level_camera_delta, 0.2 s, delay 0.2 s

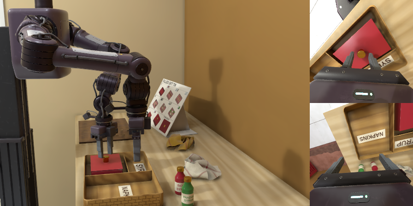R -62 387 1110, 0 100 0, -3 0 100, 110. L -204 482 1367, 0 100 0, 57 0 82, 45. Base. Camera 573, 0 20 98, 100 1 0

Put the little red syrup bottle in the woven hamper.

R510502506500500500460 L508456540 B500500500
